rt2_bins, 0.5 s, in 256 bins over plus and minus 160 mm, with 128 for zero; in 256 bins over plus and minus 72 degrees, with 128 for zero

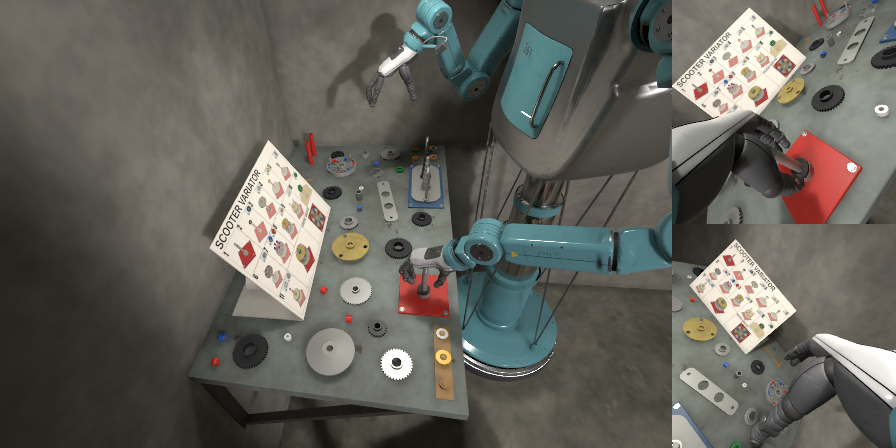R 394 -183 319, 0 0 -100, 100 0 0, 96, tips 15 -12 123, 21 106 124, 4 106 125. L 391 256 62, 1 -3 -100, -89 46 -3, 43, tips 15 -18 124, 21 -76 125, 4 -76 125. Base. Camera 546 760 757, 5 -73 -69, -99 5 -12

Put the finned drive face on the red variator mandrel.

0 128 128 128 128 128 128 0 128 128 128 128 128 128 128 128 128 128 128 187 128 128 128 133 128 128 128 128 128 128 128 128 128 128 128 128
